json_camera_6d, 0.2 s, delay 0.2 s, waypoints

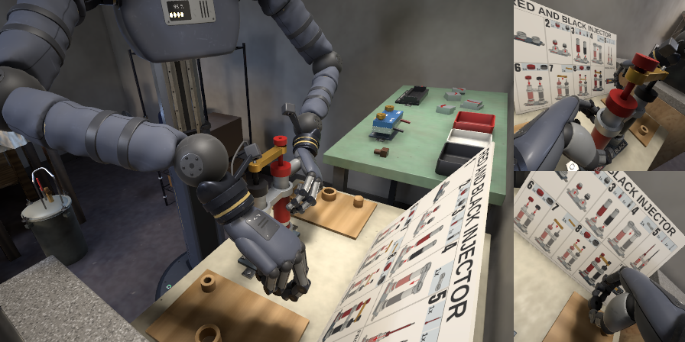R 33 172 455, 5 88 47, 86 20 -47, 20, tips 15 29 124, 24 64 125, 6 64 125, -10 41 58, -22 41 53. L 58 64 655, -64 76 -12, -57 -36 74, 52, tips 15 -13 124, 24 -80 125, 6 -80 125, -10 -40 66, -21 -39 60. Base. Camera 475, -6 -88 -47
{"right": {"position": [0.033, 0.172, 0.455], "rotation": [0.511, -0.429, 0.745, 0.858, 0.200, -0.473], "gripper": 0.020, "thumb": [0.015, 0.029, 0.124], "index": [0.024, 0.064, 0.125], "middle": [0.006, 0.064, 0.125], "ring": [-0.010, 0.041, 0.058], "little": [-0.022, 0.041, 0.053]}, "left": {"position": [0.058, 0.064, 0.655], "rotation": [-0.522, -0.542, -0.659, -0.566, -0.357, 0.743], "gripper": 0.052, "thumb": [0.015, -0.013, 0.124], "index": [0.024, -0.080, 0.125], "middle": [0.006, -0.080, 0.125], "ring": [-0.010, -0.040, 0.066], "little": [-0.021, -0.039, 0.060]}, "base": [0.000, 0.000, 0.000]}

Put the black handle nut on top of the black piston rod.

{"right": {"position": [0.047, 0.132, 0.463], "rotation": [-0.011, -0.474, 0.880, 0.998, -0.056, -0.018], "gripper": 0.005, "thumb": [0.017, 0.042, 0.120], "index": [0.023, 0.058, 0.124], "middle": [0.006, 0.059, 0.123], "ring": [-0.010, 0.042, 0.056], "little": [-0.022, 0.042, 0.051]}, "left": {"position": [0.058, 0.064, 0.654], "rotation": [-0.521, -0.543, -0.659, -0.566, -0.357, 0.743], "gripper": 0.052, "thumb": [0.015, -0.013, 0.124], "index": [0.024, -0.080, 0.125], "middle": [0.006, -0.080, 0.125], "ring": [-0.010, -0.041, 0.066], "little": [-0.022, -0.039, 0.059]}, "base": [0.000, 0.000, 0.000]}
